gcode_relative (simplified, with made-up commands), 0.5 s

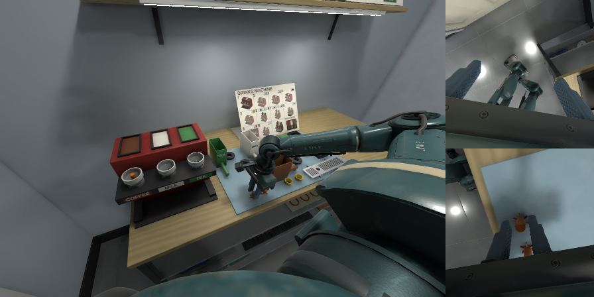R 329 -344 41, 2 14 -99, 98 -20 0, 26. L 340 400 350, 0 -1 -100, 64 -76 1, 110. Base. Head -34 38. Camera 101 -48 529, 65 -44 -62, -56 -83 0

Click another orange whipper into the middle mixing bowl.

T1 G91 G1 X-0.1 Y0.1 Z0.4 A0.0 B0.0 C0.0 S0.4
